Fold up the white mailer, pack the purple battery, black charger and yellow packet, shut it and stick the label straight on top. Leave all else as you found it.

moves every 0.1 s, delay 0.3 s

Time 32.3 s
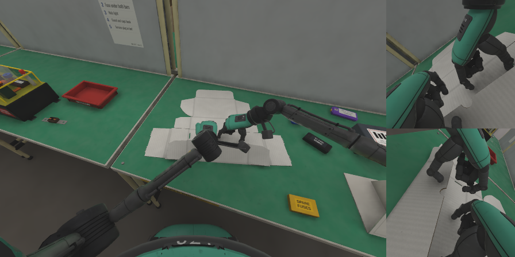C551 R541633341500600501403500524052t514502625i514594625m506544574r490540566l478539559e611568271 L520625334503598521488521403029t521483607i516424608m506456574r490460566l478461560e445605256 E500546

Rt500494499i501494501 L488491488t490500501i500497501
Rt500494499 L486487480t492503502i499496502
Rt499494499 L484487478t496503502i500498501
L481492480t497506506i499496505
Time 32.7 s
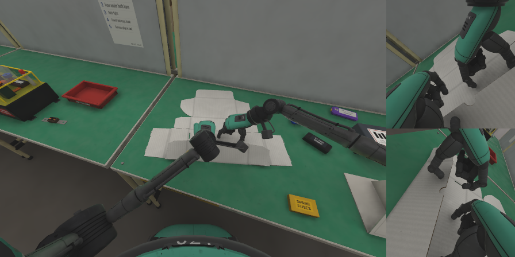C551 R541632340500600501403500524052t515501625i515593625m506544574r490540566l478539559e611568270 L518623332503598520489521403028t516482606i516424608m506456574r490460566l478461560e444605256 E500546

R506518498499500499500 L478496484t498505505
Rt498495500 L474500486t498507508i499495507
L471502486t500505505
L467506486498501501500t504502504i500499503e464493482
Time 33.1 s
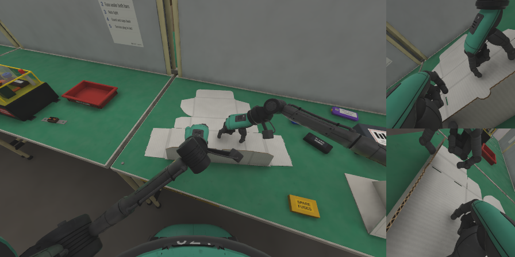C551 R541632340499600501403499524053t516500624i515593625m506544574r490540566l478539559e611568270 L510618323503598521489521403035t510488611i515419612m506456574r490460566l478461559e437606250 E500546

L465511488497502501500t505499500e461489482
L466517497496502501500t505498499e464487485
L471521506496502501500
L483515508
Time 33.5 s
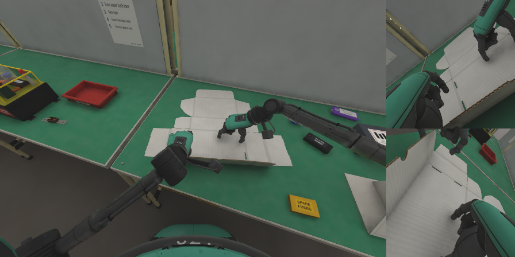C551 R541632340500600501403500524053t515501625i515592625m506544574r490540566l478539559e611568270 L497620316503598520488520403043t511493617i515415617m506456574r490460566l478461560e424605242 E500546

Rt498495499i500496501 L495506505498501500500
hold
hold
Ri500497500
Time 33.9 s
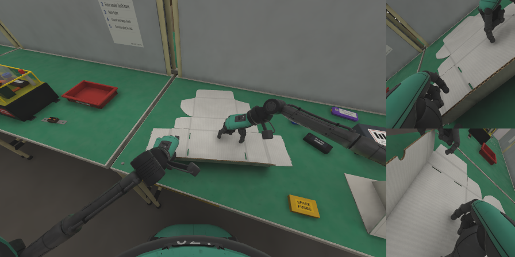C551 R541632340500600501403499524053t515500625i515592625m506544574r490540566l478539559e611568270 L486626317503599516485516402041t515491616i515416617m506456574r490460566l478461560e412600237 E500546

hold
L502501503
L502502504
Rt498495499
L502501503
hold
